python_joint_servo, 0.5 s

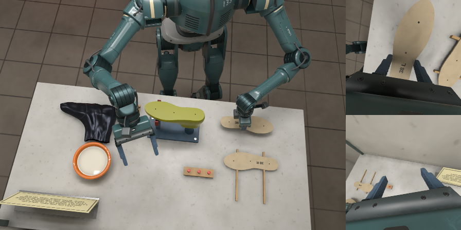R joints 69 45 -31 88 -123 88 13, 626 -328 400, 70 12 -71, 17 -98 0, 90. L joints 57 29 -77 94 -126 97 142, 452 145 49, 5 19 -98, 98 -18 1, 58. Torso joints 443. Base. Camera 865 -302 1346, -35 10 -93, 17 98 4
right.servo_j([1.211, 0.786, -0.546, 1.534, -2.153, 1.532, 0.219])
right.gripper.move(0.090)
left.servo_j([1.001, 0.507, -1.341, 1.648, -2.196, 1.692, 2.470])
left.gripper.move(0.058)
torso.move(0.443)
base.move(0.000, 0.000, 0.000)

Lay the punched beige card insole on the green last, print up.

right.servo_j([1.213, 0.785, -0.546, 1.533, -2.152, 1.534, 0.219])
left.servo_j([1.249, 0.548, -1.352, 1.776, -1.953, 1.836, 2.548])
left.gripper.move(0.054)
